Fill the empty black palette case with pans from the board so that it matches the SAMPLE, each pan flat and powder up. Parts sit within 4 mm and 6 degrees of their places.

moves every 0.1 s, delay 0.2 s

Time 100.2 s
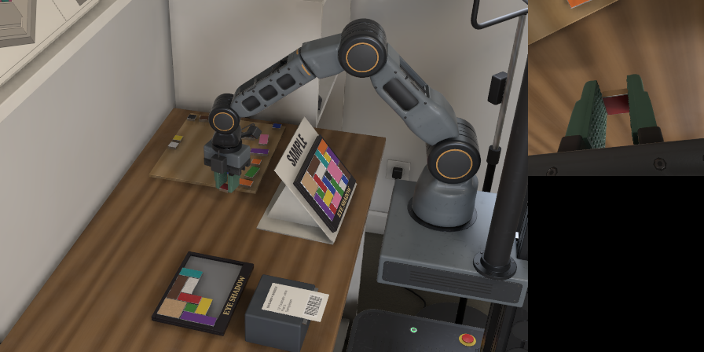C535 R479769613500600501593500463022e551673605

R496501446499471500500
R497501446500470500500
R497501446500470500500
R496501445500470500500
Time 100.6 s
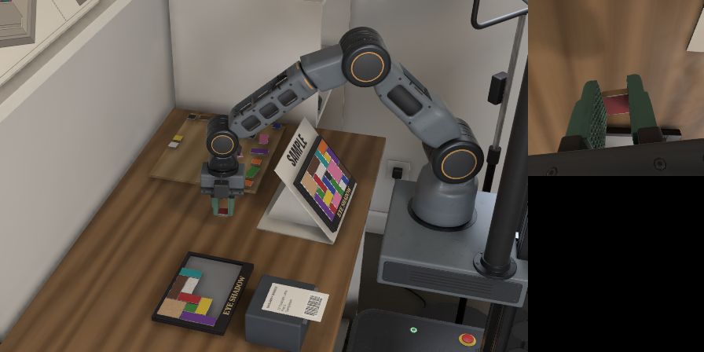C535 R478769590500600500600500506022e550675596

R496501446499471500500
R496503446499471500500
R496503446499471500500
R497503446500471500500
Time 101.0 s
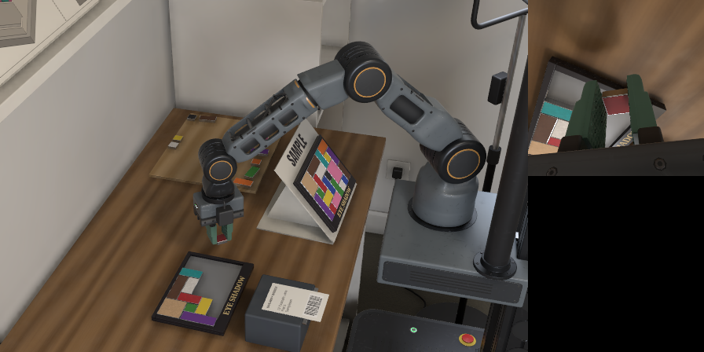C535 R476770567500600500588500548022e548679585

R497504447500471500500
R497505449500472500500
R496506452499474500500
R497507459499478500500
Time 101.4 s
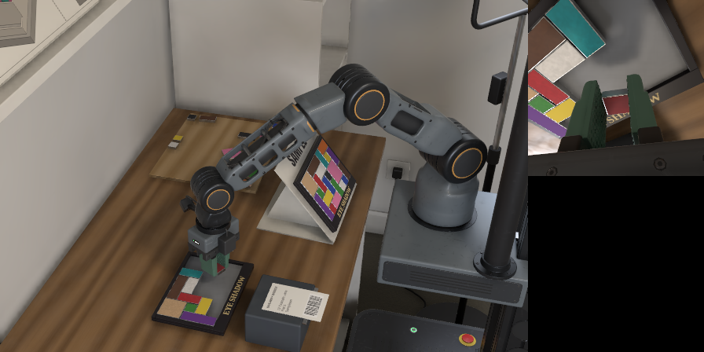C535 R475772544501600501559499581022e545688574

R498507468500483500500
R499508479500488500500
R499508488500493500500
R499505495499497500500
